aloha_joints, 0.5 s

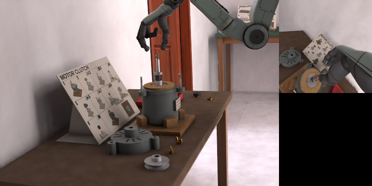R joints -41 13 122 -4 -99 4, 472 344 333, 0 0 -100, 83 56 0, 43, tips 20 25 149, 31 87 150, 8 87 150, -13 49 80. Torso joints 758. Camera -480 1599 539, 62 -75 -24, -78 -63 -7
[-0.708, 0.234, 2.134, -0.064, -1.725, 0.078, 0.37, 0.020, 0.025, 0.149, 0.031, 0.087, 0.150, 0.008, 0.087, 0.150, -0.013, 0.049, 0.080, 0.758]

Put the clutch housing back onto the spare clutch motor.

[-0.873, 0.241, 1.872, -0.161, -1.488, 0.234, 0.43, 0.020, 0.022, 0.149, 0.031, 0.090, 0.150, 0.008, 0.090, 0.150, -0.013, 0.049, 0.080, 0.758]
